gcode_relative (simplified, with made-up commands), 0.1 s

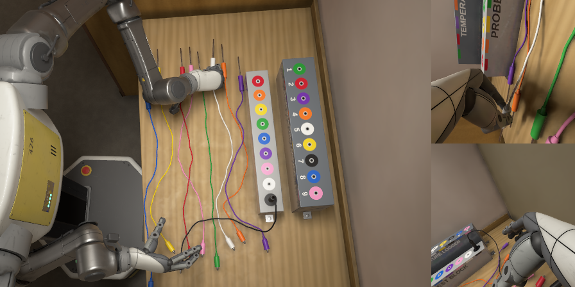R 407 -112 213, 54 67 -50, 78 -63 0, 104, tips 9 -10 133, 25 112 135, 7 113 135, -11 113 131. L 481 425 58, 4 72 -70, -100 6 0, 2, tips 16 -38 135, 17 -64 135, 7 -49 68, -11 -46 61. Base. Camera 512 -169 1460, -1 24 -97, 100 2 -1

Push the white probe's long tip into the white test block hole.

T2 G91 G1 X1.6 Y-3.1 Z6.2 A-0.5 B-0.2 C0.3 S0.0
